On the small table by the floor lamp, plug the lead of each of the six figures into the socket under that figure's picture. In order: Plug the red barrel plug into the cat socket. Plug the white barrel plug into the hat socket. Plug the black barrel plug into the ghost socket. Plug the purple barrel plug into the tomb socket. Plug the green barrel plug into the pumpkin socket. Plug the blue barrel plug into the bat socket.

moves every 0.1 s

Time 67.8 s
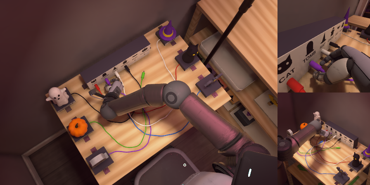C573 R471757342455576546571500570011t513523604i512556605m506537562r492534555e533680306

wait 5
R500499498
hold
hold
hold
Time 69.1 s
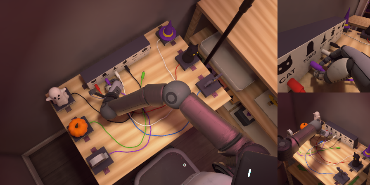C573 R471757342455576546571500570006t513526605i513551606m506537562r492534555e533680306

Rt500505500i500494500
Rt500501500i500498500
Rt501507498i501492497m500500499r500500499
Rt501513495i502486494m500500497r500500497
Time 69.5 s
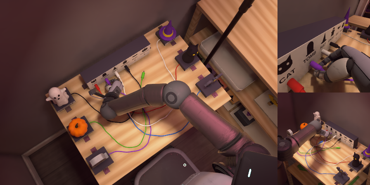C573 R471757342455576546571500570004t513527605i513549606m506537562r492534555e533680306

Rt502517494i503483493
Rm500500497
R500498500t501517494m500500497r500500498
R499497501r500500498
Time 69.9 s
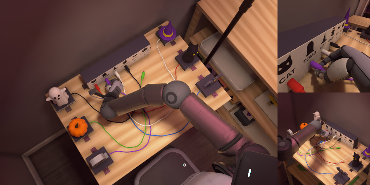C573 R471757343455576546571500570002t513528604i513549605m506537558r492534552e533680306

R497497501m500500497r500500498
R496497501
R496498501i503483493m500500497r500500498
hold
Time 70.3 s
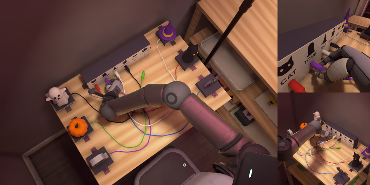C573 R471757343455577546571500570002t512528604i513549605m506537555r492534550e533680306

hold
R495499502t504519493i504479491m500501498r500501498
R494500503t505528487i506471484
R493500504501498501500t505529486i506470483
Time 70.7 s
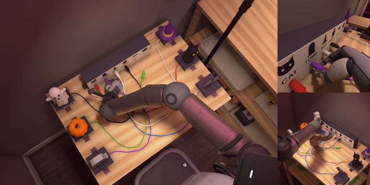C573 R470757343455577546571500570002t512529604i513549605m506538553r492535548e533681306

R492500505r500501499
R491500505501497500500
R491499505500497500500
R491498506
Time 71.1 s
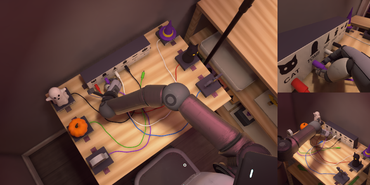C573 R469758344454577544570500572000t512534603i513548605m506538553r492536547e533682305

R492496505501498501500
Rt505521489i506471482r500501500
Rt505521488i506473484
R496491502
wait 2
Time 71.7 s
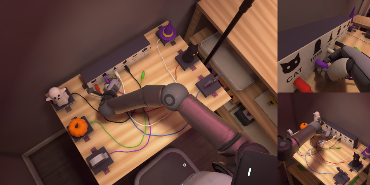C573 R468759344453577544569501572000t511537601i514546604m506538553r492537547e532683305

R499491499t504515493i504479489
R502490497t504512495i504482492
R503490496t503506498i502488495m500500502r500499502
R502490496501499500500t501496501i500499499m500499503r500498505
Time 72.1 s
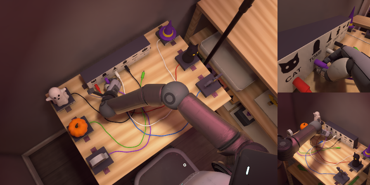C573 R469759344453577544569501573000t512535602i513547605m506538554r492536548e533682306

R502490496t500489502i499507500m499499508r500499506
R502489496t501488502i499508500m499499504r500498506
R504491495t501490502i500505500r500499504
R505493494t501495501i500502500m500500502
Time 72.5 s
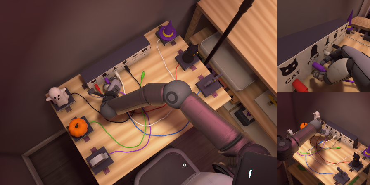C573 R470755343453576544568500573011t513523605i513556605m505537559r492534555e533679306

R508488492t500499500r500500501
R511483489t500501500i500499500
R510485490m500500502
hold
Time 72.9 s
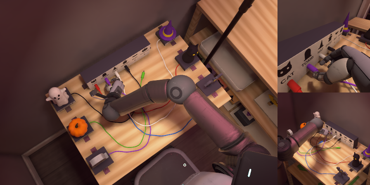C573 R473751340452576544568500573011t513523605i513556605m505537561r492534555e536674308

R502497498i500499500
hold
hold
R507499499500506500500
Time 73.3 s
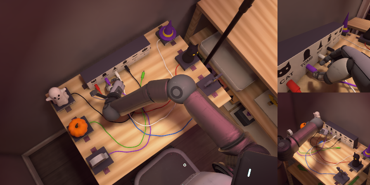C573 R473750340453576544568500573010t513523605i513556605m505537562r492534555e536673309

R514499500501512500500
R520499500501518500500
R523499500501521500500
R525499500500523500500
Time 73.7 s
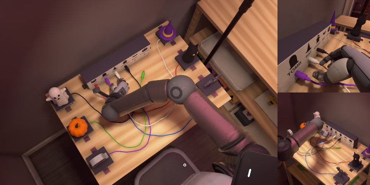C573 R480750341463576554582500557010t513523605i513556605m505537562r492534555e536674309

R526500500501523500500
R526500501501523500500
R526501501501523500500
R526502501501523500500
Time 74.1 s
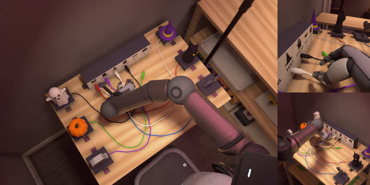C573 R490751341479575562595500532010t513523605i513556605m505537562r492534555e536677309

R526502501501523500500
R526502501501523500500
R525503502501524500500
R525504502501524501500
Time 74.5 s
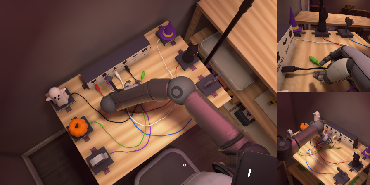C573 R499752342498574567600500504010t513523605i513556605m505537562r492534555e537680310

R524504502501523501500
R521503501500519500500e501504501
R516502501500514500500
R510501500500508500500
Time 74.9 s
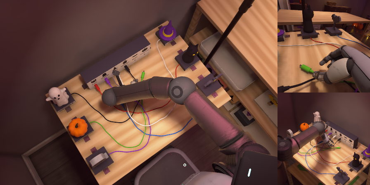C573 R507753343512574566598500482010t513523605i513556605m505537562r492534555e538682310

R505500499500504500500
hold
hold
hold
R501510509501502500500
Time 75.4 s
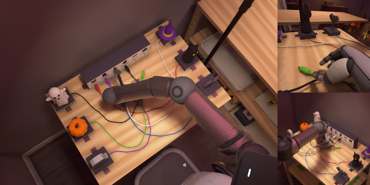C573 R507753343513574565598500480010t513523605i513556605m505537562r492534555e538682310

R503520519501503500500
R504526522
R504523519
R503514510
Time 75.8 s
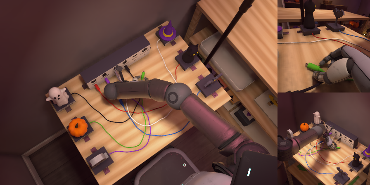C573 R509762350515574565597500477010t513523605i513556605m505537562r492534555e537690308

R502506504
hold
Rt499505500i500496500
Ri500495500
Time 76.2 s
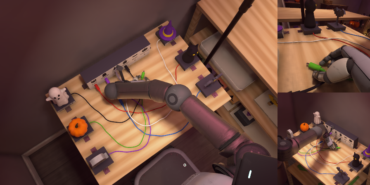C573 R509762351515574566597500477008t514525605i513554606m505537562r492534555e536691307

Rt499506500
Rt498506500i500494500
Rt499506500i501494500
Rt499505499i500495499
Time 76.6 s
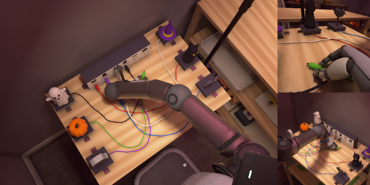C573 R509762351515574566597500477003t514528606i513552607m505537562r492534555e537691307

Rt500513496i502487496m500500499r500500499
Rt500520493i503480493m500500497r500500497
Rt501522492i504478492
Rm500500497
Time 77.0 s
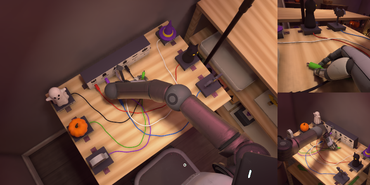C573 R509762351515574566597500477001t514530605i513550606m505537559r492534553e537691307

Ri503479491m500500497r500500498
Rr500500498
hold
Ri502479491m500500497r500500498
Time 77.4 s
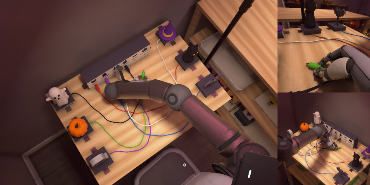C573 R509762351515574566597500477001t515530605i516550607m505537557r492534551e537691307

hold
R500501500
R500497500m500501498r500501498
R500493500
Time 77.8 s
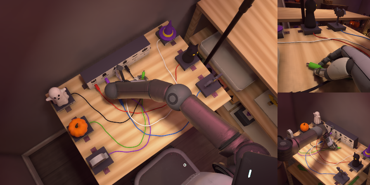C573 R509762351515574566597500478001t514530605i514550606m505537554r492535548e537691307

R501487501499496500500
R503482502500491500500t500516494i502484494m500500499r500501499
R506480504500485500500t500512496i501488496
R508480506500482500500t500513496i501487496
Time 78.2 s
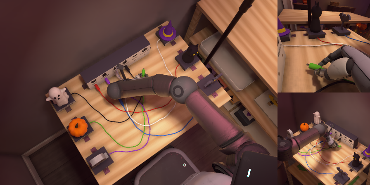C573 R510756353507574567599500489002t513529605i513550606m505538553r492536547e540684311

R510483508500480500500
R512486510500479500500t501512496i502488496
R513490512500478500500i502487496
R514492514499478500500t501513496
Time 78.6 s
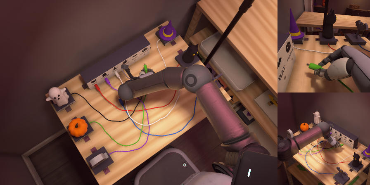C573 R513752356490574566599500515002t512529605i513550606m505538553r492536547e548674317

R515496515499479499500t501512496m500500501
R515499515500479499500
R513503515500479500500
R511505516500479500500
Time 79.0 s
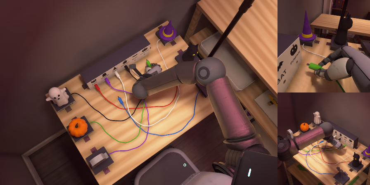C573 R518752362474575561592500540002t512529605i513550607m505538553r492536547e557668321

R509508515500481500500
R505509514500484500500
R501509511500490500500
R498506509
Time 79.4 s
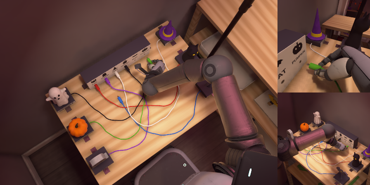C573 R519755367463575555583500555002t512529605i513550607m505538553r492536547e563668322

R498503505
hold
hold
hold
R497499503
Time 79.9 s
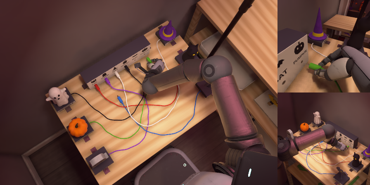C573 R518756368463575555583500555002t512529605i513550607m505538553r492536547e562669322

R494499508500501500500
R493499509
R493499508
R495499505
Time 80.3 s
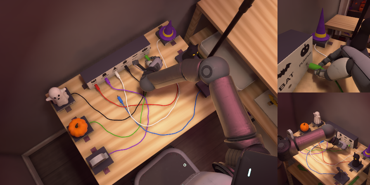C573 R516756371464575555584500555002t512529605i513550607m505538553r492536547e561670322

R495499503
R496499502t501513496
R496499502501500501500t502515496i503485495
Rt502516495i503483494
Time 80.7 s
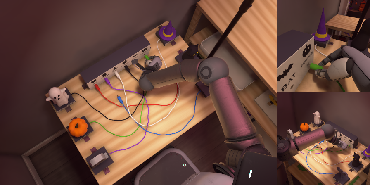C573 R516756372464575556584500554002t511530605i513551607m505538553r492536547e560670322

Rt503518494i503481493m500500499
R498499501t504519493i503479492
R498499500500500500500t505521492i504478491
R501499497
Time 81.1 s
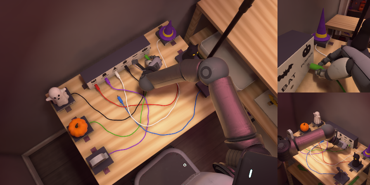C573 R516756372464575556584500554001t511531605i514550607m505538553r492536547e560670322

R502499494
R503499494
Rt503515495i502483494
Rt503511497i501488496
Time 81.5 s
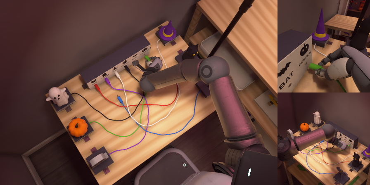C573 R517756370464575556584500554001t512530605i514550607m505538552r492536547e561670322

hold
Rm500500501
hold
hold
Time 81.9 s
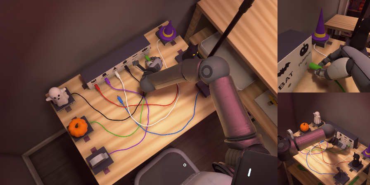C573 R517756370464575556584500554002t513529606i513550606m505538553r492536547e561670322

R499499499
R498498500
R497498501
R496498503
R496499504
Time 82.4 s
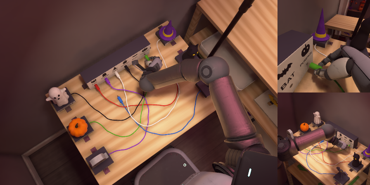C573 R516756371464575556584500554002t513529606i513550606m505538553r492536547e561670322

R496499504
Rt502514496i502487496
R498499502500500500500t502515495i502485495
R498499502t503517494i503484494
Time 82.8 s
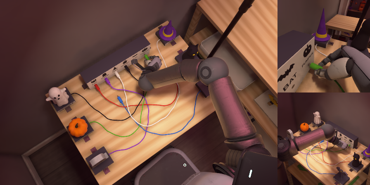C573 R515756372464575556584500554002t512530606i513550607m505538553r492536547e560670322

Rt503518493i503482493m500500499
Rt504520493i504480492
Rt504521492i504479491
R498499502
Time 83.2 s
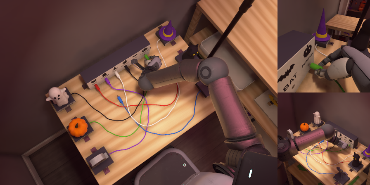C573 R515756372464575556584500554001t512530605i513550606m505538553r492536547e560670322

R499499503
R498500504
R498500505
R497500505
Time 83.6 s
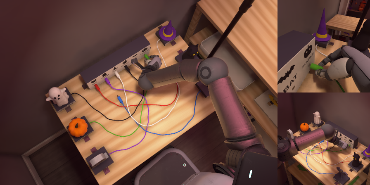C573 R515756372464575556584500554001t510530605i513550606m505538553r492536547e560671322

R496499504
Rt507521492
hold
hold
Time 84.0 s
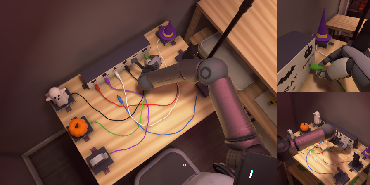C573 R515756373464575556584500554001t510530605i513550606m505538552r492536547e560671322

R495499504500497500500t509528488i506472487
R494499505500494500500t509529486i506471485
R494499506501491500500t509530486
R493499506501490500500
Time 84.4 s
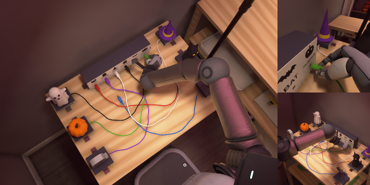C573 R515756373461575553581500559000t510531605i513550606m505538552r492536547e561670322

R492499506501492500500
R491499507500493501500
R491500506t509529486
hold
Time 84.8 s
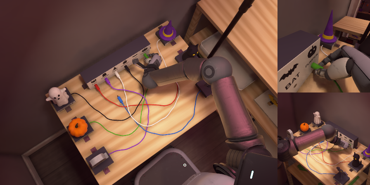C573 R514756374458575550576500564001t512531605i513550606m505538552r492536547e562669322

hold
R497500500t507528487i506472486
R501499497t505521492i504479491
R502499496t501507498i501492498
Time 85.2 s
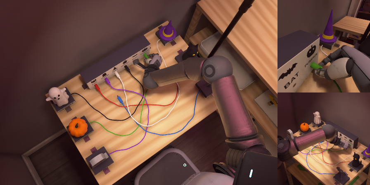C573 R515756373457575550576500565001t513530605i513551606m505538552r492536547e563669323

R502498497t499499500i500501500
R501497496t499498500i500502500
R502496496t499497499i500503499
R503494495t499496499i499503499
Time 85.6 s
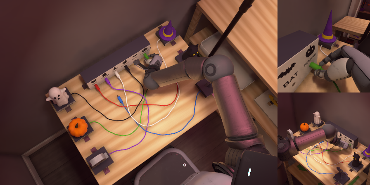C573 R515755372457575550576501565005t512528605i513554606m505538552r492536547e564668323

R504492494t500494499i499505499m500499504r500499504
R507486490i500502500r500498505
R510481488t501498500m500499507r500498505
R508485489r500499505
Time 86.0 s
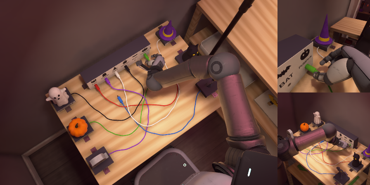C573 R518750369456575550576501565011t512523604i513557606m505536558r492534552e567664323

Ri500498499
R501497497m500501503
Ri500499500m500500502
Rm500500502
R498499497
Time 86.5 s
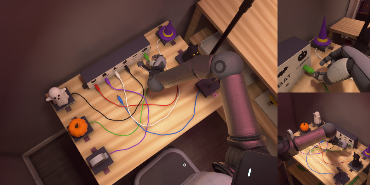C573 R519749369457575550576501565010t512523605i513556606m505536562r492534555e568662323

R491499485
R483499469500501499500
R475499455500502499500
R471500446500503499500
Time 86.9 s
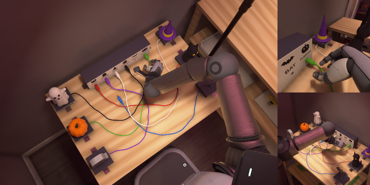C573 R514749360457575550576500564010t512523605i513555606m505536562r492534555e563662322

R469501442e465509490
R468502441500502500500e464511488
R468504441500502500500e463514486
R468504442500502500500
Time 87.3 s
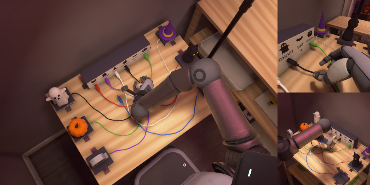C573 R503750340459575552578500562010t512523605i513555606m505536562r492534555e551665318

R468505442500503500500
R469506443
R474506451500502500500
R480505462
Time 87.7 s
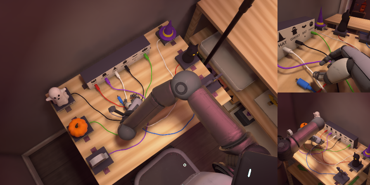C573 R493752321461575553580500560010t512523605i513555606m505536562r492534555e538671310

R488503478500501500500
hold
R499500497
hold
